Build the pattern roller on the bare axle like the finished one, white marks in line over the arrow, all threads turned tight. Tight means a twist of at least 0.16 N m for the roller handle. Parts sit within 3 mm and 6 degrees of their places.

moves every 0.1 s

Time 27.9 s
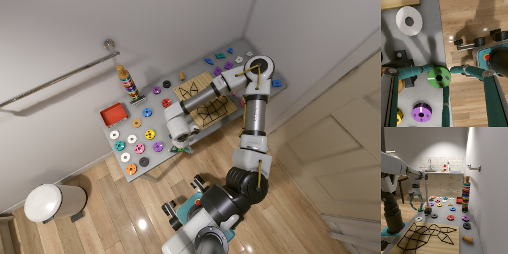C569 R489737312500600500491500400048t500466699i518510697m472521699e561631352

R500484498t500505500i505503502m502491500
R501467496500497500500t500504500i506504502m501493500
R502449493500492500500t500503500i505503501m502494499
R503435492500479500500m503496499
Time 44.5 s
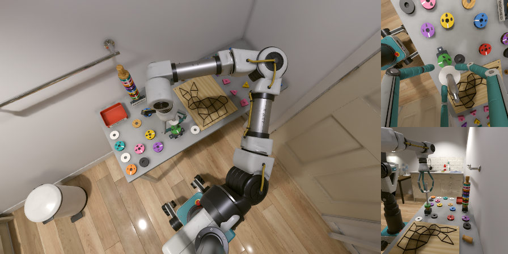C569 R480693331505599513534486593054t500467699i529517700m471517700e562617348

R498561495514500495500i490498498
R499558496510500497500i490498498m510498498
R500550497
R501541498e492516506
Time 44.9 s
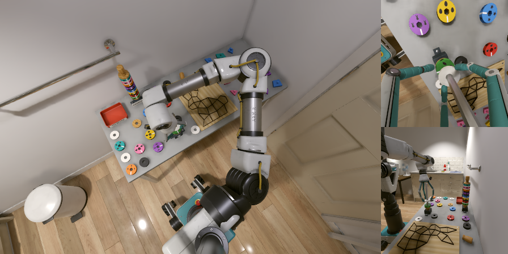C569 R480712331509597523533475591054t500467699i529517700m471516700e552620350

R501529499
R501521499499500500500
R500511499i490498497
R500505499m511498498
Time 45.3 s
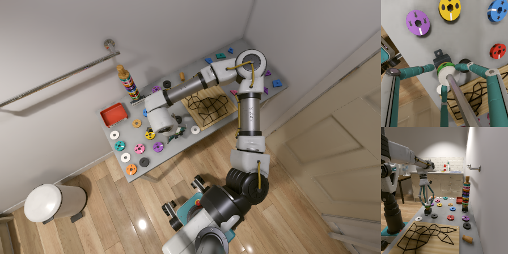C569 R480719331509597523533476591053t500467699i529516699m471516700e550623351

hold
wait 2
Rt500498500i491499499m510499498
Rt500493500i496503499m504502498
Rt500488500i502506500m498506499
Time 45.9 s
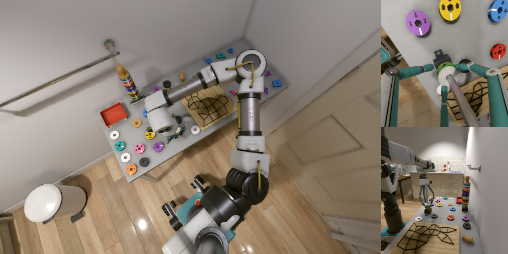C569 R480719331509597523533476591056t500465699i529517699m471517699e550624351

Ri504507500m497507499
Ri506506500m495506500
Ri507502500m493502500
Ri506500501m494500501
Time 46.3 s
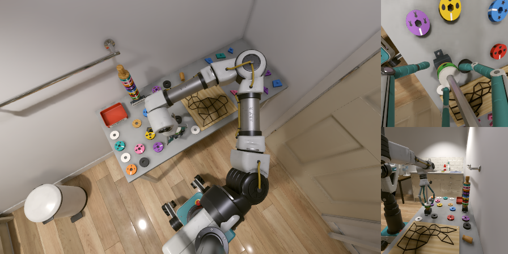C569 R480719331509597522533476591073t500455699i535524699m466524699e550624351

Rm495499501
Ri502499500
R500498499i501499500
R500496499
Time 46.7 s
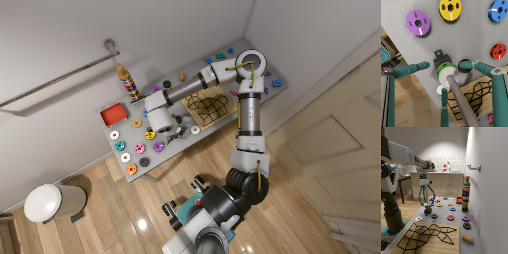C569 R480719331509597522533476591078t500455699i539523699m461523699e550624351

R500489499
R499480498
R499462498
R499444499e515479492
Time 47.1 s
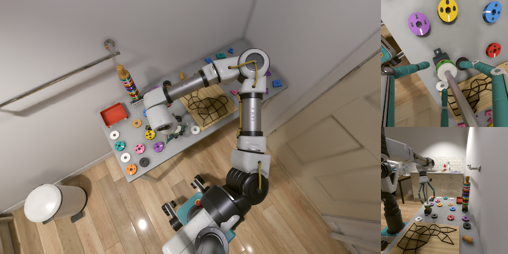C569 R480711330509597522533476591078t500455699i539523700m461523699e552622350

R500429499499499501500e518474488
R500422499e518473487
R500421499497499501500e518477488
R500425499496499500500e515481490
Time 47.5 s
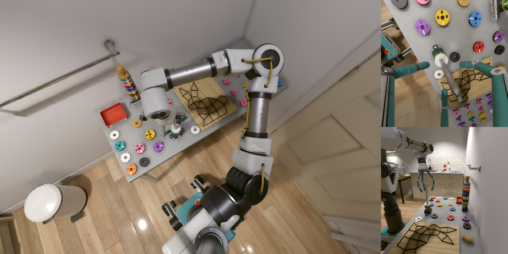C569 R480686331507598521533478592078t500455699i539523700m461523699e557613347

R499440502496499500500e511486492
R499461504
R495480513498499500500
R491491524498499500500
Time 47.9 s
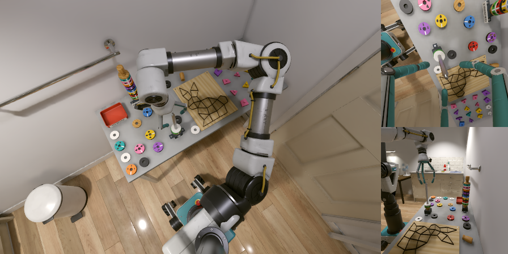C569 R479673334507598517531482593078t500455699i539523700m461523699e559608344

R485502540497499501500
R481514554496498502500e498518509
R479527563495498502500e495523511
R479537565494498502500e492526512
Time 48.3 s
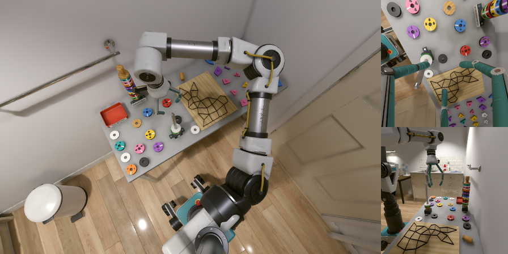C569 R473679351505599511530488595078t500455699i539523700m461523699e558613347

R480546561494498502500e489530513
R481552555495498503500e486532513
R484559547495498503500e487533512
R486564541496498503500e487534511
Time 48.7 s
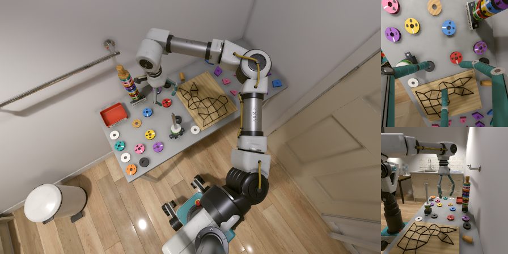C569 R466697369502600504528496596078t500455699i539523700m461523699e553623351

R489569532496498502500e487535510
R492571524497498502500e490537509
R495563514e492532507
R498549507e495525505
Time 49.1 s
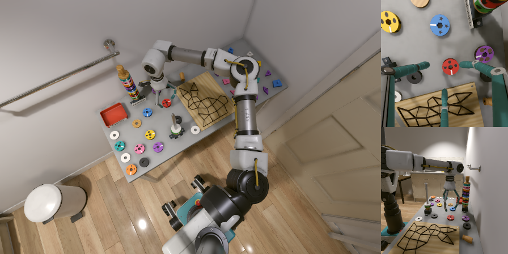C569 R464720376501600500526500597078t500455699i539523700m461523699e549634353

R499529502e499514502
hold
hold
hold
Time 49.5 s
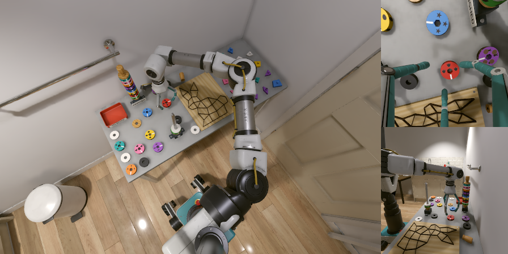C569 R463725377500600500526500597078t500455699i539523700m461523699e548637354

R500499498
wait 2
R499509499
R499519499
R499526498
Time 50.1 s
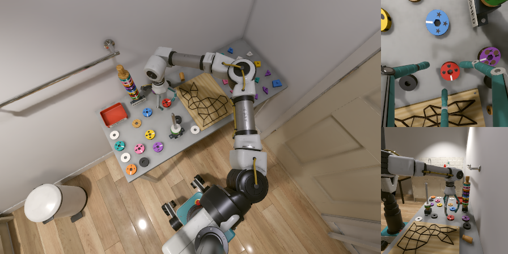C569 R463728378500600500526500597078t500455699i539523700m461523699e548639355

R500524498
R500518498500500501500
R500512499
hold
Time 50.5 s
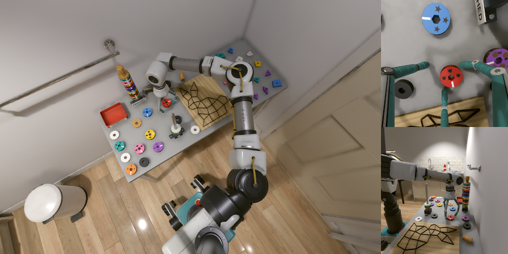C569 R463735377500600500526500597078t500455699i539523700m461523699e548642355

R500502499
hold
hold
Rt500505500i496498500m504497500
hold
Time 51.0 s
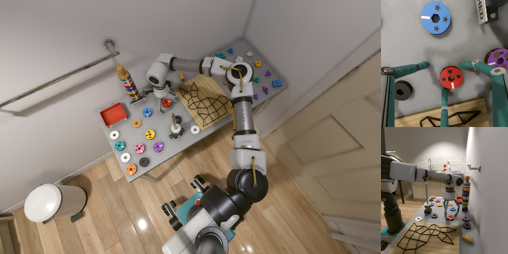C569 R463736377500600500526500597076t500456699i539522700m461522700e548643355

Rt500505500i496497500m504497500
Rt500505500i496497500m504498500
Ri496497500m504498500
Ri496498499m504498499
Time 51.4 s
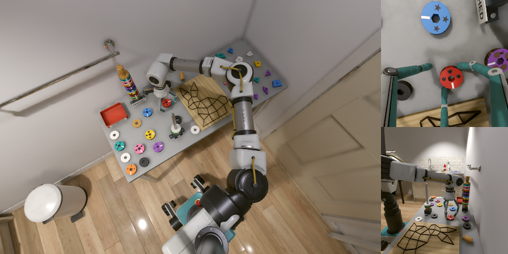C569 R463736377500600500526500597063t500463699i533519700m467519700e548643355

Rt500507499i490495498m510494498
Rt500511498i485492497m515492497
Rt500499500i499501500m501500500
Ri500503501m501503501
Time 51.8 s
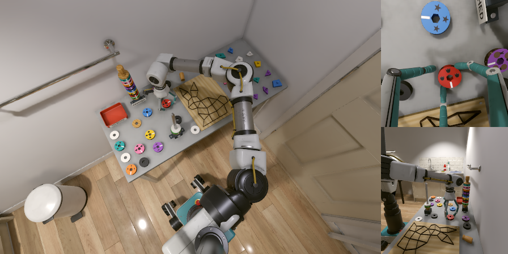C569 R463736377500600500526500597053t500471698i531514699m469515699e548643355

R500493498i499505501m501504501
R500484498
R500468498500503500500m502501500
R500449498500510500500
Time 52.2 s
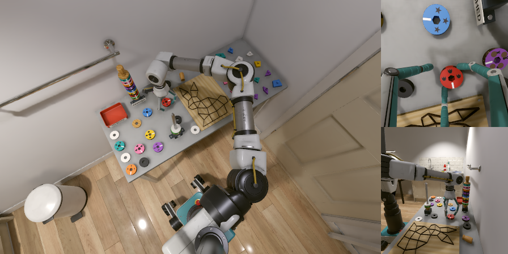C569 R463732377500600500527500596061t500465699i532520700m468519700e548641355

R501434496500518499500i497499499m503500499e503473496
R502426493500526499500m503499499e504467494
R503424490500532499500e504467493
R504424486500536500500i497499499e506467493
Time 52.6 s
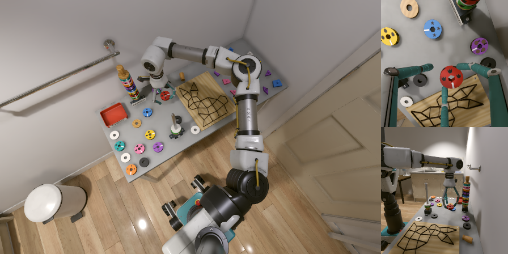C569 R464710376500600500550500586061t500465699i532519700m468519700e550631353

R505424482500539500500e505468491
R506426478500540500500i496498499m504498499e505468490
R508428472499542500500
R510432465499542500500
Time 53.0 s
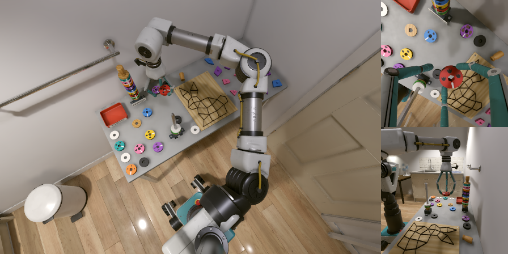C569 R466685370500600500583500555060t500465699i532518699m468518699e553619350

R513439456500541499500i496499500m504499500
R516448447500540499500
R519463439500537499500i495499500e519479488
R521479434500534500500m505499500e524485489
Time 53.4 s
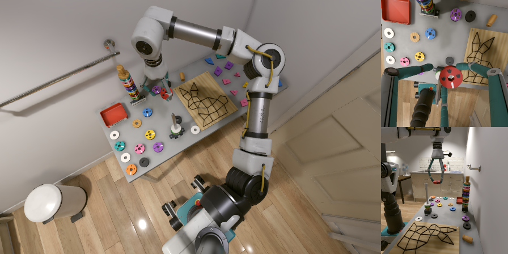C569 R471667354500600500599500512060t500464699i532518700m468518700e558611345

R520492438499528500500e521490491
R515501450499520500500m505499499
R509504468499513499500
R504504483
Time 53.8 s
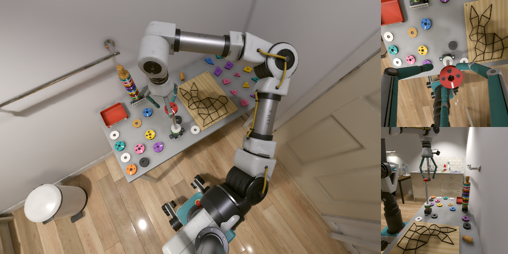C569 R476666336499600501599501485059t500464699i532518700m468518700e564607343

Rm505499499
Ri495500499m506499499
Ri494500499
hold
R500499498
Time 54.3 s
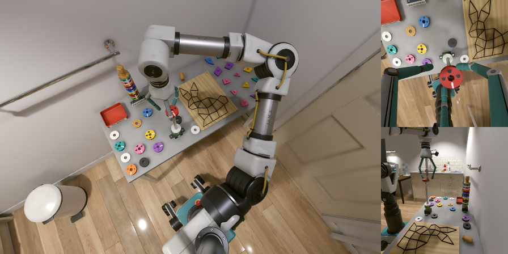C569 R477667335500600500599500483059t500464699i532518700m469518700e564607343

R500503498500501500500i494499499
R500508498
R500513498m506499499
R500514498500501501500
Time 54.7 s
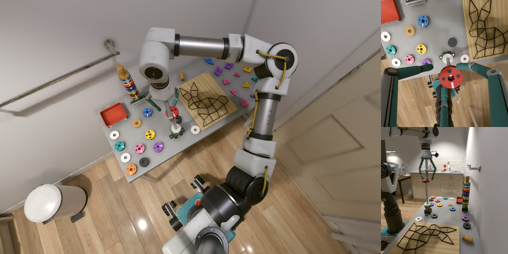C569 R477669335500600500598500482059t500464699i532518700m469518700e564608343

R500514498
R500514498i493499499m507499499
R500518498500500500500
R499522498500500499500
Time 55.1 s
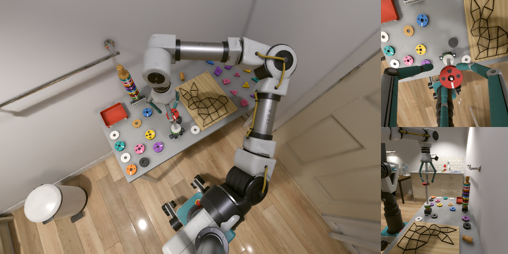C569 R477674334499600500598500481059t500464699i532518700m469518700e565611344

R498533499499500495500e491508506
R497543499498500490500e477506507
R495553499497500485500
R495558499497500483500
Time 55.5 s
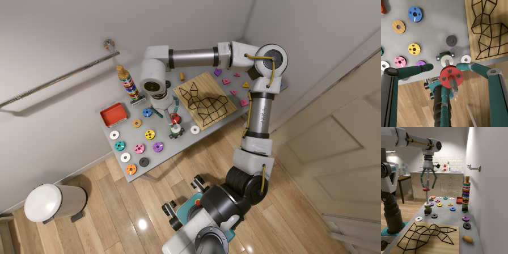C569 R476688335509600498598491482059t500464699i532518700m469518700e558613347

R496560499498500485500i492498498
R497558499498500488500
R498549498499500493500
R498539498m506497499e488515506
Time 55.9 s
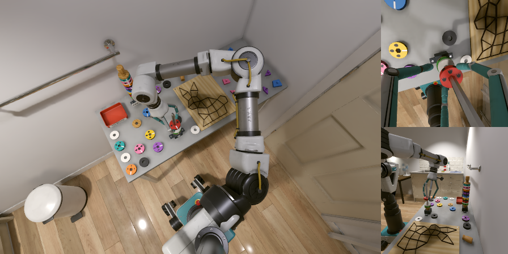C569 R477707335524597495595475482060t500464699i532518699m469519700e545619350

R499528498i491498499
R499519498501500501500
R499511498
R499505499i490497499
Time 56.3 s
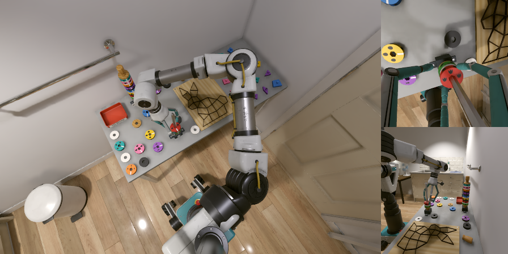C569 R476716335525597495595475482060t500464699i532519699m469518700e543622351

R499501499500500501500
hold
Ri490496498m506497498
hold
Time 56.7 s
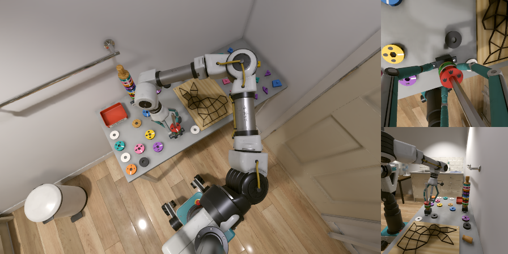C569 R476716335524597495595476482060t500464699i532519699m469518699e543623351

R499499498t500494500i496499499m500500499
Rt500492500i499500499m497502499
Ri500501499m496503499
Ri501501499m496503500
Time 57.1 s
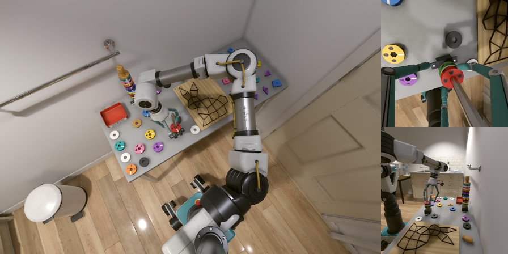C569 R476716335524597495595476482068t500457699i533520699m466520698e543623351

Ri501501500m496502501
Ri502501500m497501501
R500498499i502501501
R500497499i503501501
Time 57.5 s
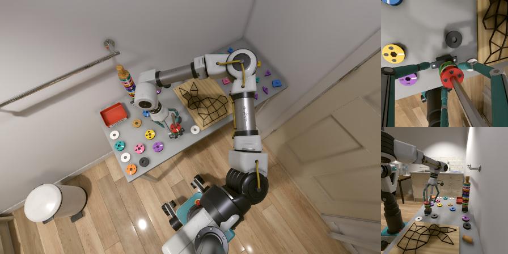C569 R476716335524597495595476482073t500457699i535521699m463522699e543623351

R500491499
R500482499i502500500
R500466499
R500447499
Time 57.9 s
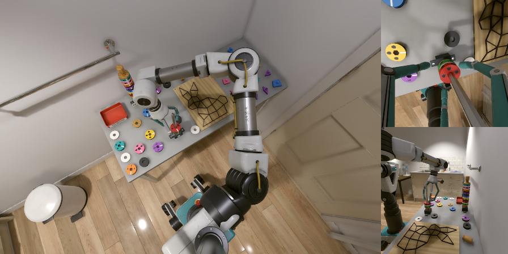C569 R476709335524597495595476482074t500457699i538522699m463522699e545621350

R500431499e510474490
R501422498500500501500e513471488
R501419498501500503500e514470486
R501418498501500504500e514472486
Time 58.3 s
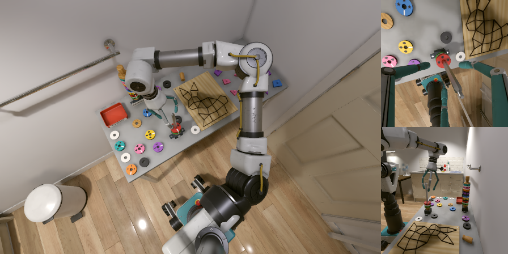C569 R476684335521598496596478482074t500457699i538522699m463522699e549611346

R502428499501499504500e512476487
R503443502500499503500
R505463508500500502500
R507477516500500502500
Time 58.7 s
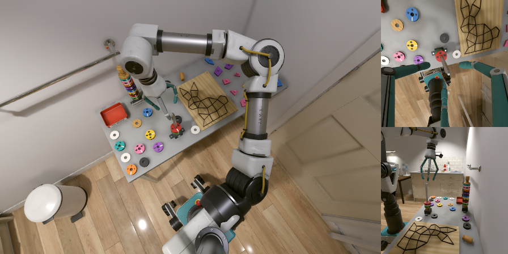C569 R477666337517598496597482482074t500457699i538522699m463522699e553604343

R511492528501500503500
R517507542501500504500
R520526549501500505500
R519545548502500506500e532531510
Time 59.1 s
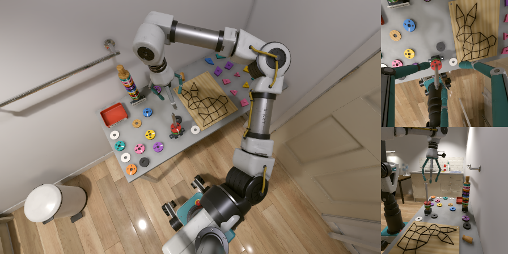C569 R482670350513599496598487482074t500457699i538522699m463522699e560608344

R515560535502499506500e529532509
R509570518502499507500
R504576506502499506500
R501578500502500506500
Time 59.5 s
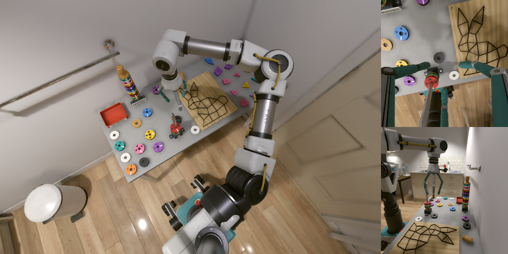C569 R484693358506600498598494483074t500457699i538522699m463522699e568619347

R500578498502500505500e514532507
R501577497501500505500e510530506
R501568497501500504500
R500553497
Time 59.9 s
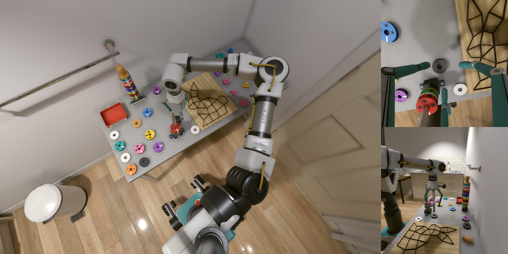C569 R484719357501600500598499483074t500457699i538522699m463522699e571629349

R499534498
R500517498
hold
hold
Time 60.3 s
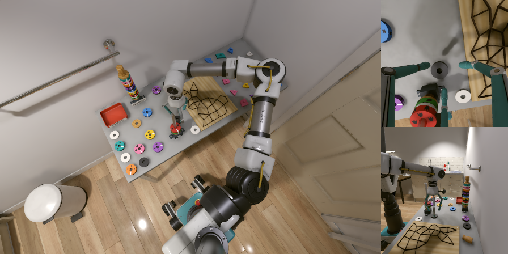C569 R484725357500600500598500483074t500457699i538522699m463522699e571633350

hold
hold
R500509499
R500520500
R500526500
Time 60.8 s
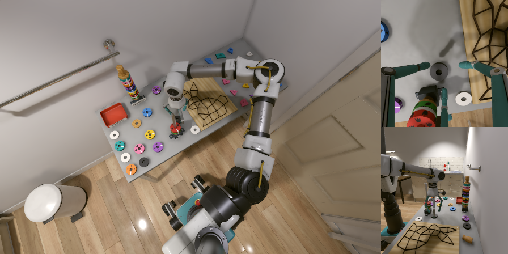C569 R484729358500600500598500483074t500457699i538522699m463522699e570634351

R499525500
R500519499
R500513498
hold
